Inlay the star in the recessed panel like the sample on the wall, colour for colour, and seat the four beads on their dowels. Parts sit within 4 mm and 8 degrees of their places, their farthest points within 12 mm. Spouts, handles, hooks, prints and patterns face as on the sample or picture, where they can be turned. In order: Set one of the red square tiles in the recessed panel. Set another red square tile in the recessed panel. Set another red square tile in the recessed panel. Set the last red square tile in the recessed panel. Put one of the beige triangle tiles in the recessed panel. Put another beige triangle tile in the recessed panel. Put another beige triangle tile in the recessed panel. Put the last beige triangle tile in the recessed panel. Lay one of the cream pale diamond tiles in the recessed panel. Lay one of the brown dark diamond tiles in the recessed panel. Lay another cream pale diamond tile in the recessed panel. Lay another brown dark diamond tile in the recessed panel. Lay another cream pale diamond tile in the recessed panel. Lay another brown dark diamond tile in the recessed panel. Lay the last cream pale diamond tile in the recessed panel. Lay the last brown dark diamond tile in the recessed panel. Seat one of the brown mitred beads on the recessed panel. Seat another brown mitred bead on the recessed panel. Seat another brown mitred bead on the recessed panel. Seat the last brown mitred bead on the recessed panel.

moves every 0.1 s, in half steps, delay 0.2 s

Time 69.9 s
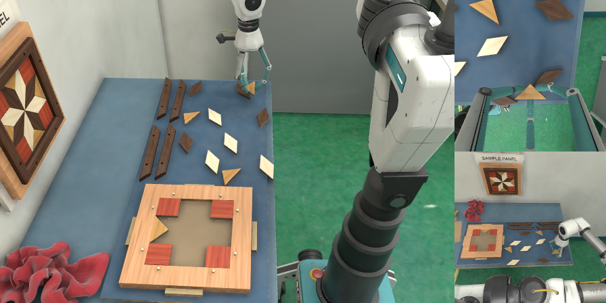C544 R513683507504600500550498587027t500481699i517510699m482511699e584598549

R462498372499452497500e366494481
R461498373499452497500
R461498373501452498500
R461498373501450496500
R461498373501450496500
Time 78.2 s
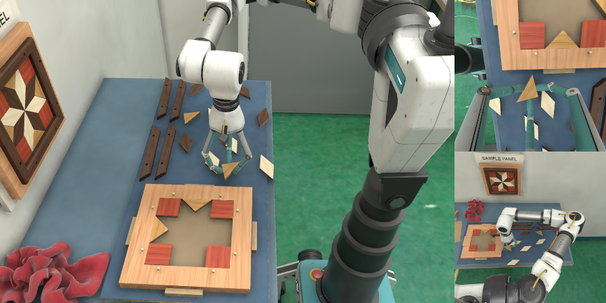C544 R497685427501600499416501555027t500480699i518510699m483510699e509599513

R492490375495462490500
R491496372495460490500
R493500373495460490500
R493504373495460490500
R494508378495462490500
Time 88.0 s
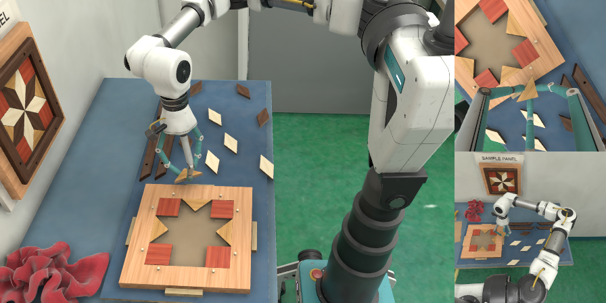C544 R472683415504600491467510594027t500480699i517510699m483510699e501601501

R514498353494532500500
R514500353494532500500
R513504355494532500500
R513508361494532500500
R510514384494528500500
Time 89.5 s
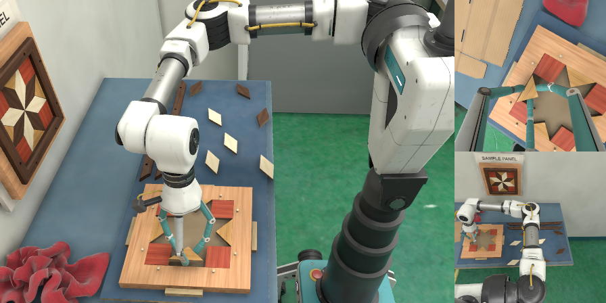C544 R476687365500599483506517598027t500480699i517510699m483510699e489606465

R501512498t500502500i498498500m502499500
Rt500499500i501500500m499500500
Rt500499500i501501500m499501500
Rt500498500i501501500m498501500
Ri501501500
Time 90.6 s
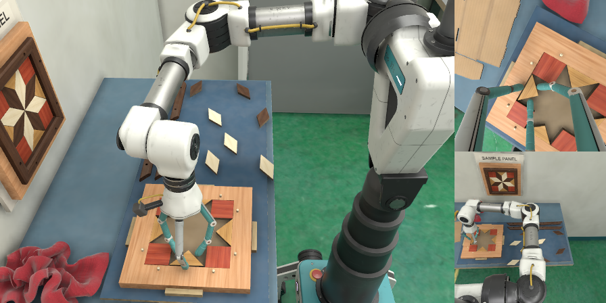C544 R475689365499599484507516598036t500476699i521512699m479512699e489607464

hold
hold
hold
R503500499
hold
hold
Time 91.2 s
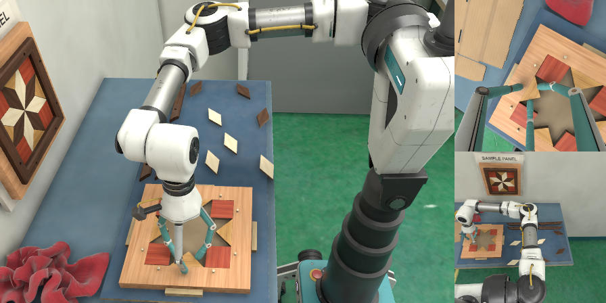C544 R475689363499599484507516598037t500475699i521512699m478512699e489607462

hold
hold
R503500499
hold
Ri500501500
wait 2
R502496501
R501492503
R501476503
R503460503t500497500i503501500m498502500
R504460517500506500500t500492500i507503500m493504500
R507470537502512501500
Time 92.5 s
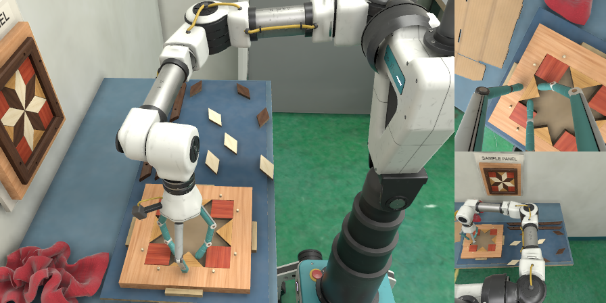C544 R475688364499599484507516598037t500475699i522513699m478512699e489606463

R510484575504522500500i504502500
R513490606504528500500m499501500e517480594
R514494630504532500500
R517496639504532500500
R517498644505534498500
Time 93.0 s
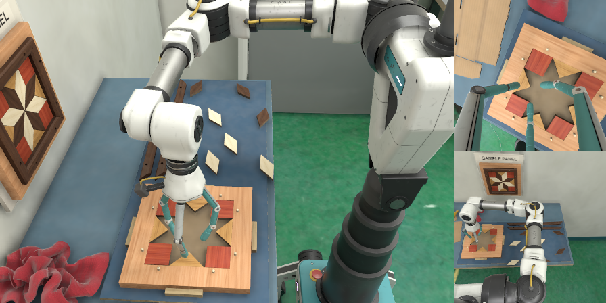C544 R476683373498599485516515598053t500467699i529516700m471516700e490602472

R517498644508534497500
R517498644508534497500
R516498641508534497500
R516498643505534498500e574490614
R516498643505534498500e581486613
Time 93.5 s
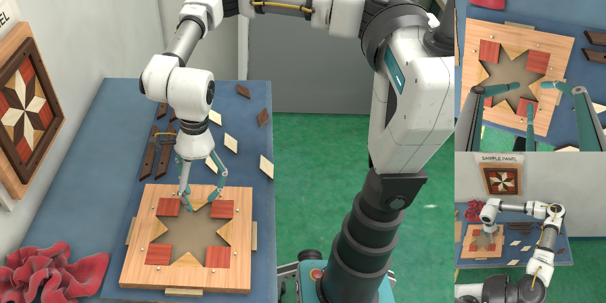C544 R479683405495599490540511591053t500467699i529516700m472516700e501600502

R517498644505534498500
R517498644506532496500
R516496643506534496500
R516498643506534496500
R516498643506534496500
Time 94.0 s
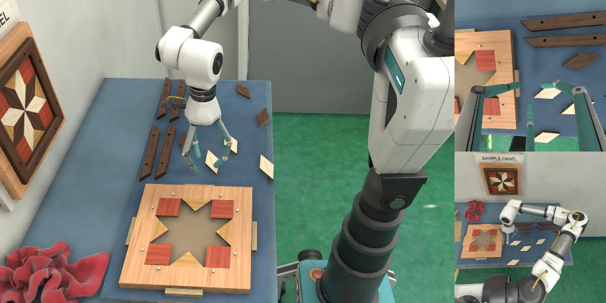C544 R482683435495600494561508579053t500467699i529516700m472516700e519598524

R517498644506534496500
R517498644504534495500e613498567
R516500643504534495500e614498561
R516508641504532495500e607500550
R516516637504532495500e601502543
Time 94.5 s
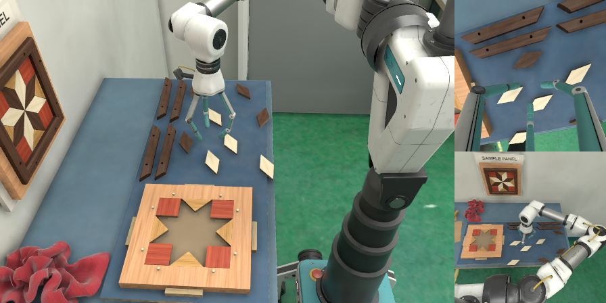C544 R485683465497600497578504563053t500467699i529516700m472516700e541598539

R514530615504528495500
R510536585503524497500
R505528547503516499500
hold
hold
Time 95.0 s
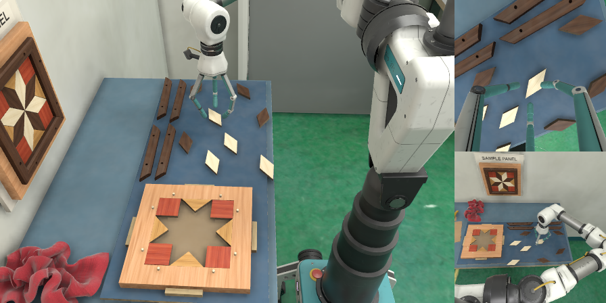C544 R488687488500600499588501547053t500467699i529516700m472516700e554598544

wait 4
R501496496
hold
hold
R501510498
R501524498
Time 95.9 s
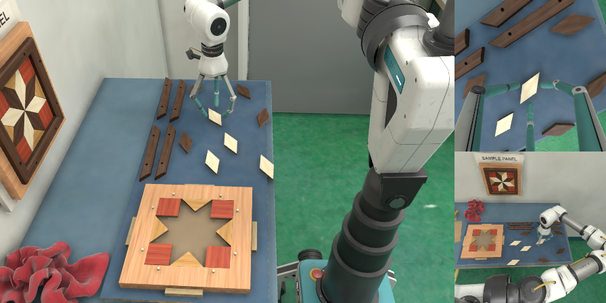C544 R488689490500600500590500544053t500467699i529516700m472516700e556599545

R501528498
R501522498
hold
R503504497
hold
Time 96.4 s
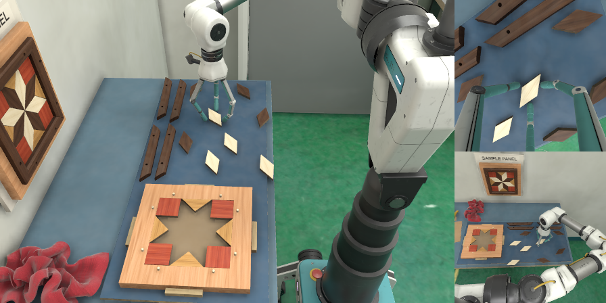C544 R487694490500600500590500544053t500467699i529516700m472516700e555600544

Rt500502500i497499500m502499500
Rt500508500i493496500m507496500
Rt500501500i498499500m502499500
Rt500505499i493496498m507496498
Rt500508498i490494497m510494497
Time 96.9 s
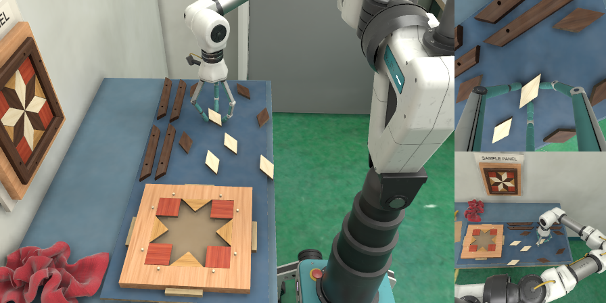C544 R487694490500600500590500544044t500472699i524514700m476514700e555600545

hold
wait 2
R503480499
R501462496
R499448480502496501500
R492444459502490501500
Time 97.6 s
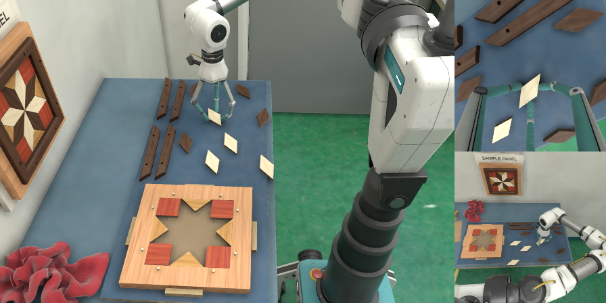C544 R488693490500600500590500544039t500473699i522513699m478513699e555600545

R485452421503482503500
R478462391503478503500
R476474367503474503500e396490453
R474484357502474505500e389488444
R473492353502474505500i493494498m507494498
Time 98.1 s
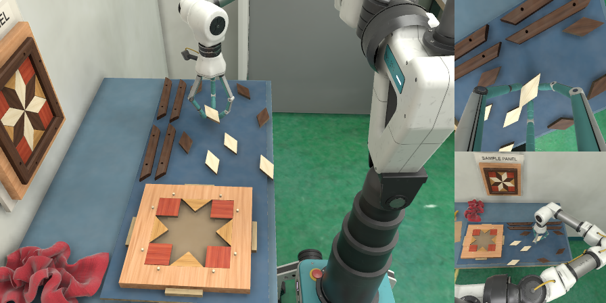C544 R485684478498600501586501552039t500473699i522513699m478513699e544598540

R473496353500474504500
R473498353500474504500
R472498354500474504500
R474498355500474506500e402502404
R475498353500474506500e407498398
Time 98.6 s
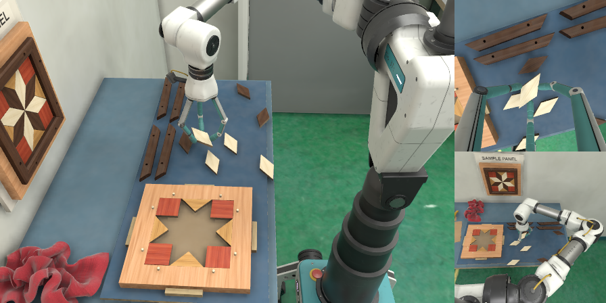C544 R479683450495600502575502567039t500473699i522513699m478513699e520597524

R475498353500474506500
R473498353500474506500
R472498354500474506500
R472498354500474506500
R474502357500474506500
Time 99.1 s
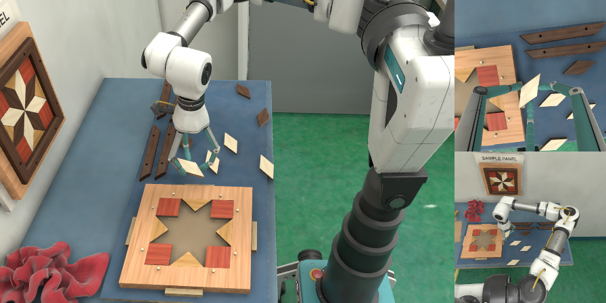C544 R473683421491600502561504579039t500473699i522513699m478513699e501597501

R476506362500476506500
R480514385500478506500
R486516413500482506500t500508498i494494498m506494498
R492514450499488504500
hold
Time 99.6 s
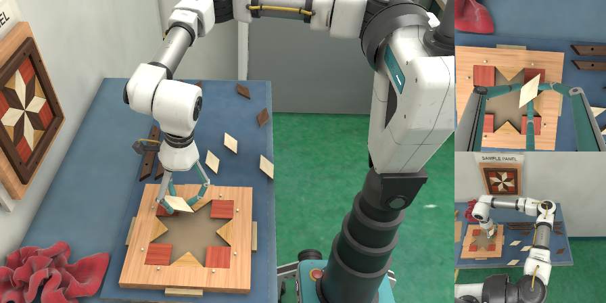C544 R467684394488599500547506588039t500473699i522513699m478513699e492599478

hold
R503498499499498502500
hold
hold
hold
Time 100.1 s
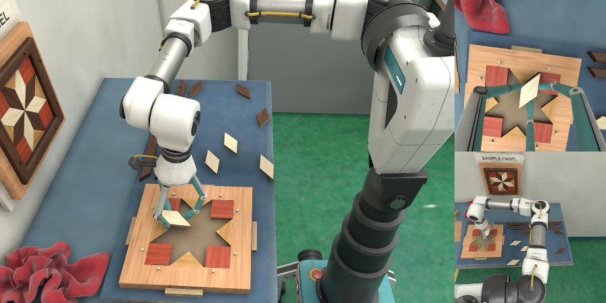C544 R466686389486599499543507590039t500473699i522513699m478513699e491600476

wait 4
R501508498500502500500
R498516499
R498518499
R499514497t500506499i496495499m504495499
Rt500502500i499498500m501498500
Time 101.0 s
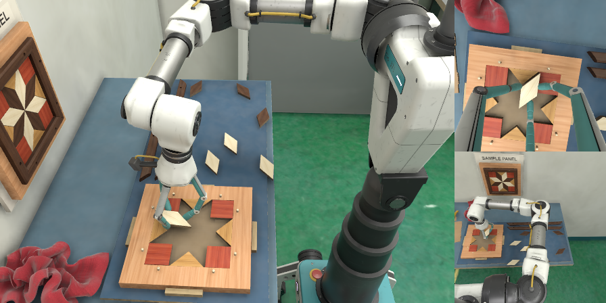C544 R466687390486599499544507590039t500473699i522513699m478513699e491601476

Rt500499500i501500500m499500500
R503500499t500499500i501501500m499501500
Rt500499500i502501500m498501500
Rt500498500
hold
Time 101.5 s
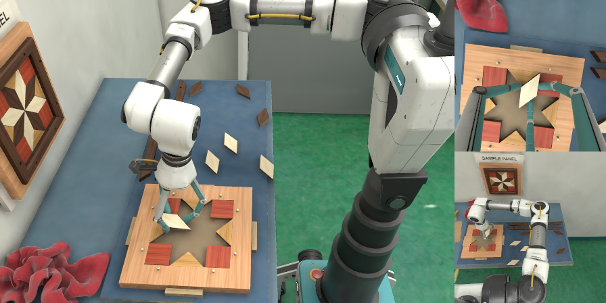C544 R466689389486599499544507590043t500471699i523514699m476514699e491601476

Rt500499500i502501500m498501500
hold
Ri502501500m498501500
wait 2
R503478499t500499500
R502462501e500476504
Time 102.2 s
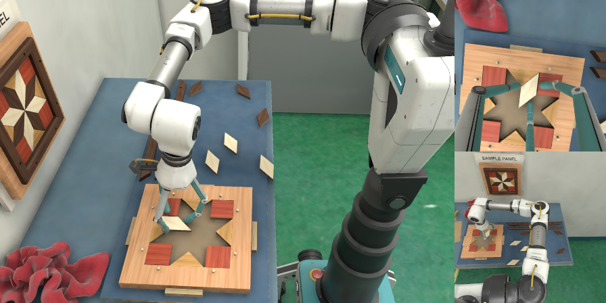C544 R466689390486599499544507590049t500469699i527515699m473515699e491601476

R502458516501498498500
R503470537501494498500
R504484574501488496500
R504490607501486496500
R505492633501484496500
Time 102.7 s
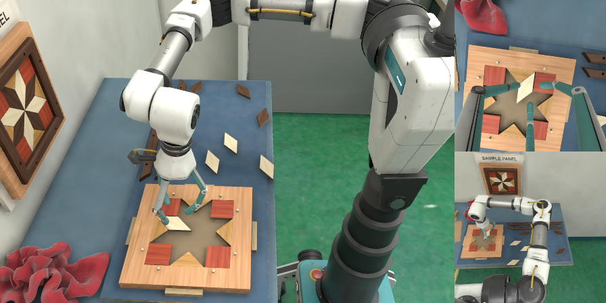C544 R466684393487599499542507590050t500468699i527515699m473515699e492598479

R507494642500482496500
R508496647500482496500
R508498647501482496500e576496619
R506498646501482496500e583494613
R506498646504482495500
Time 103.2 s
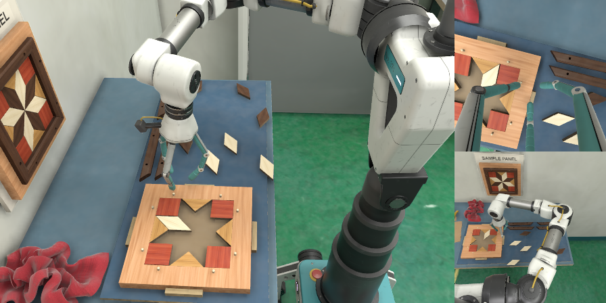C544 R467683420489599497531506595050t500468699i527515699m473515699e502597502

R507498644502482494500
R506498646502484494500
R506498646501484496500
R506498646503484497500
R508498647503482497500
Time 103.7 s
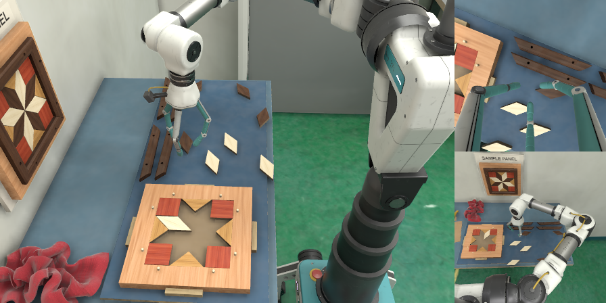C544 R468683452493600497518504598050t500468699i527515699m473515699e523597527

R508498647503482497500e593500559
R508498647503482497500e588496551
R506496646503482497500
R506496646504482495500
R506496646502482494500
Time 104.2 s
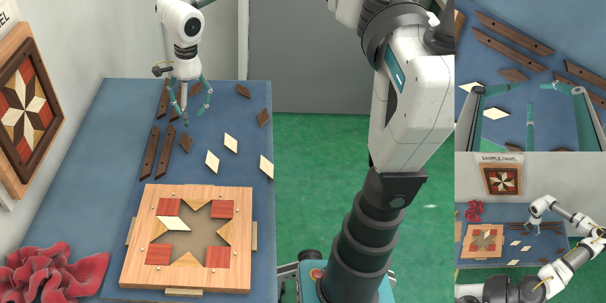C544 R469683482495600498506502600050t500468699i527515699m473515699e541597539

R506498646503482497500
R507500644503482497500
R507506644503482497500
R507516638503484497500
R506528614503486497500
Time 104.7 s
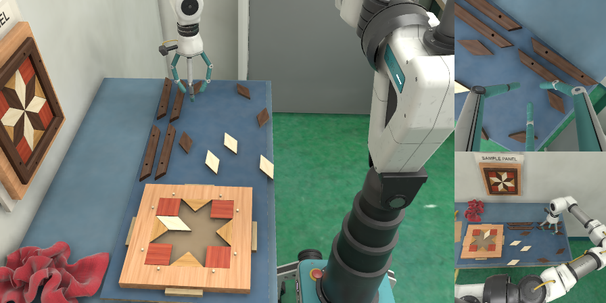C544 R470683512498600499494501600050t500468699i527515699m473515699e554598544

R506534586503488499500
R503526548
hold
R502504505502498501500
hold
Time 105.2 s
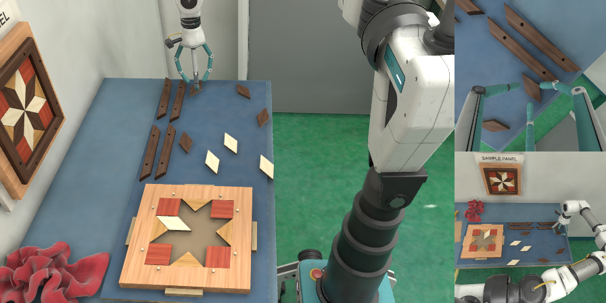C544 R471689529500600500486500599050t500468699i527515699m473515699e557599545

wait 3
R501496496
R501494496
hold
hold
R501496496
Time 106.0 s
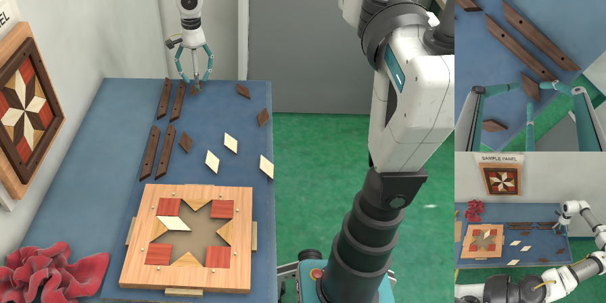C544 R471689529500600500486500599050t500468699i527515699m473515699e557599545

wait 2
R503514497e496496499
R503528497e494502498
R503532499
R503524499
hold
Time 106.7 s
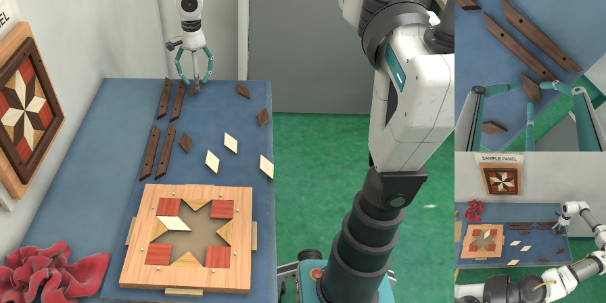C544 R471692529500600500486500599050t500468699i527515699m473515699e557599545

hold
hold
Rt500502500i498499500m502499500
Rt500508500i494496500m507496500
Rt500501500i499499500m502499500
Rt500505499i493496499m506496499
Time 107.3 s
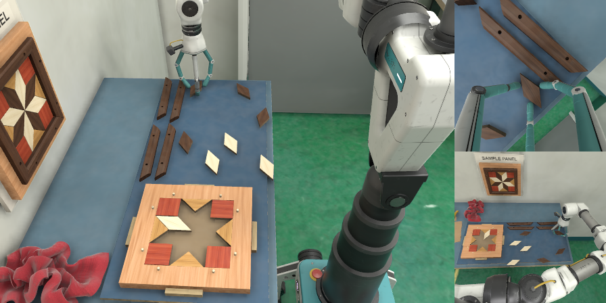C544 R471694529500600500486500599047t500470699i526515699m474515699e557600545

Rt500506498i490495497m508495497
Ri491495498m508496498
Rt500507499i490494498m509496498
Rm509497498
hold
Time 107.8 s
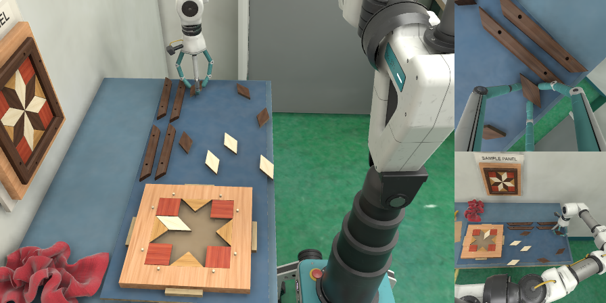C544 R471694529500600500486500599040t500473699i523513699m477512699e557600545

Ri491494497
hold
R501488496
R501472496500498500500
R502454488500496500500
R502444473502494501500
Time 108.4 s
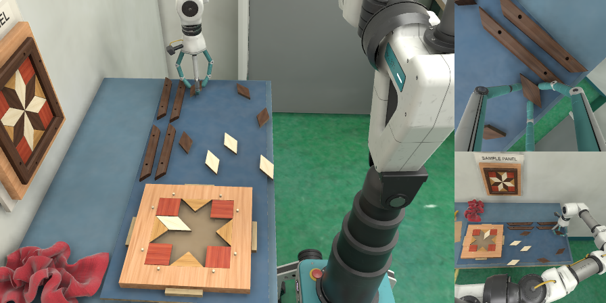C544 R471694529500600500486500599040t500474699i524513699m478512699e557600545

R503446441502490501500
R504454407504484500500
R504466377504482500500
R504478362504480500500e453492484
R504486356504480501500e449490482
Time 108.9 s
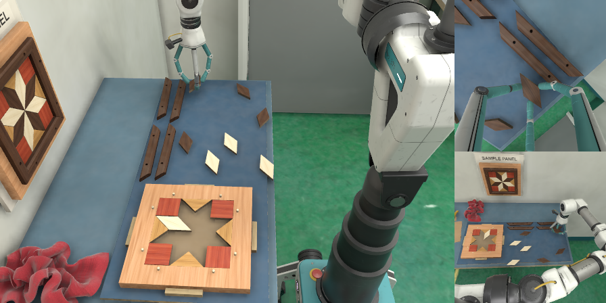C544 R471685520500600501479499598040t500474699i524513699m478512699e555598544

R507494355504478501500
R507496355502478501500
R507496355502480501500
R505496354502480501500i490494497m509498498
R507498355504480501500
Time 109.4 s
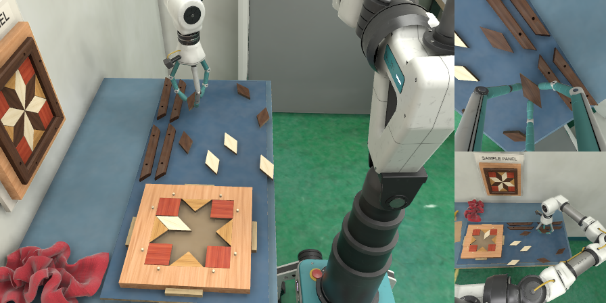C544 R471683492498600504465495594040t500474699i524513699m478512699e542596539

R505498354504478501500e412496445
R507498355504478501500e410494438
R505498354502480501500
R507498355501480503500
R507498355501480503500
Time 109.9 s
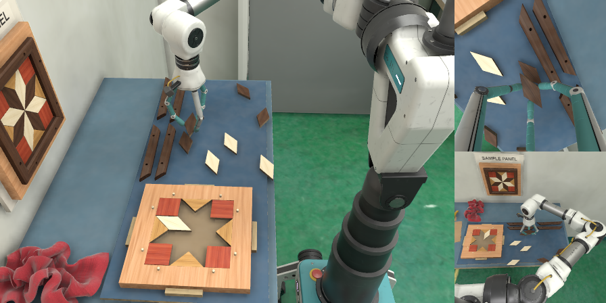C544 R472683466497600506454493588040t500474699i524514699m478513699e527596530

R507498355503478503500
R507498355503478503500
R507498355503480503500e421498394
R507498355503480503500e425496383
R507498355503480503500
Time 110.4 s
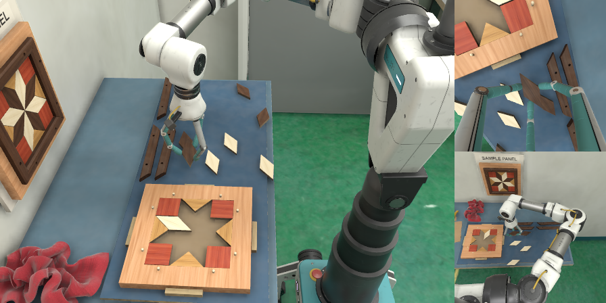C544 R473683434494600508440490580040t500474699i524514699m478513699e505596508

R506500357503480503500
R505506358501478503500
R506510374501480503500
R505516399501482503500
R504516433501488503500m508496498
